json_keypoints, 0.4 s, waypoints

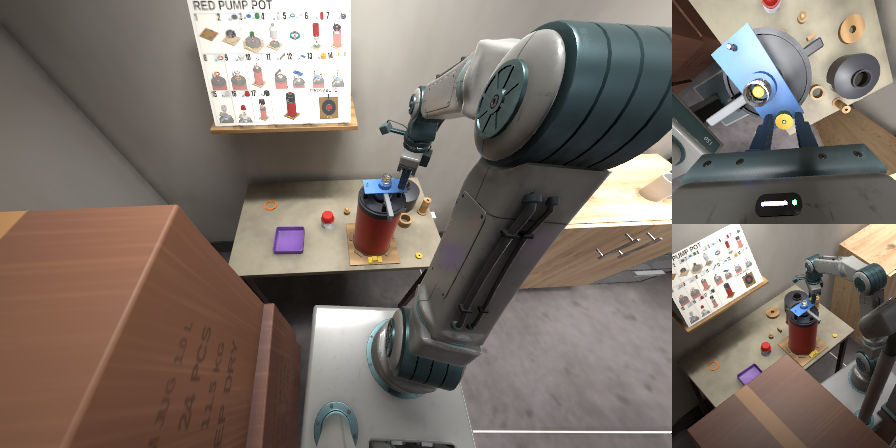R 498 -30 1044, -1 1 -100, 92 -38 -1, 30. Base. Head 2 54. Camera -4 153 1512, 58 2 -81, 4 -100 0
{"arm": {"points": [498.6, -30.9, 1164.0, 474.8, -20.8, 1044.2, 521.1, -39.9, 1043.9]}, "base": [0.0, 0.0, 0.000], "head": [0.038, 0.948]}

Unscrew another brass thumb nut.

{"arm": {"points": [498.3, -29.8, 1163.9, 492.3, -5.5, 1044.0, 504.0, -54.2, 1043.9]}, "base": [0.1, 0.0, 0.000]}
